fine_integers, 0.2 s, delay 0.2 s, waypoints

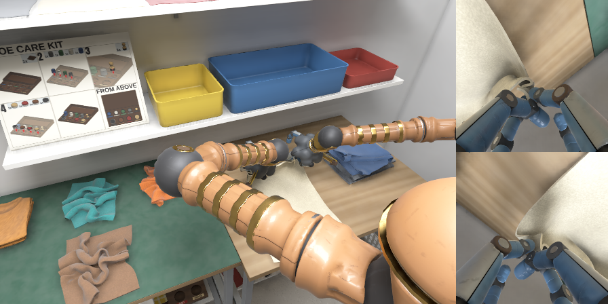R 826 -105 103, 61 0 -79, 1 100 0, 2, tips 0 -7 176, -21 0 142, -1 14 177, -72 0 179. L 827 101 102, 62 -1 -79, 1 100 0, 1, tips 0 6 176, -21 0 142, 0 -14 177, -72 0 179. Base. Camera 25 507 920, 72 -27 -64, -35 -94 1
82554,-10525,10301,101,24821,-24,192,0,-715,17628,-2077,-3,14162,-87,1437,17731,-7187,3,17893,82728,10059,10203,62,24753,-61,114,0,626,17615,-2061,-6,14201,20,-1448,17734,-7202,10,17874,0,0,0

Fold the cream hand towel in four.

82534,-10569,7995,104,24963,-19,0,0,482,16832,-2034,1,14229,-31,33,16994,-7181,4,17863,82654,10126,7857,82,24811,10,0,0,-519,16875,-2060,0,14212,36,-155,17027,-7153,10,17876,28,-1,0
